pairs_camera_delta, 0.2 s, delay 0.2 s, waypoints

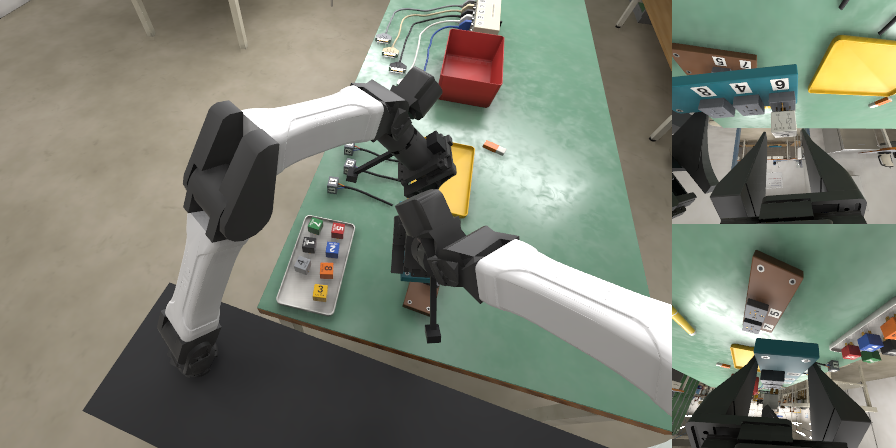R 156 77 651, 6 -8 99, -100 -5 6, 62. L 180 -61 677, 70 47 53, 11 -81 58, 44. Camera 693, 0 -55 -84

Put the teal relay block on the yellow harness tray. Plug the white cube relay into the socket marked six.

R: position x=+0 y=-1 z=+0 rotation rx=+0.5 ry=-0.4 rz=+0.1 grip=-10 | L: position x=-27 y=-6 z=-12 rotation rx=-17.5 ry=+0.1 rz=-8.1 grip=+31
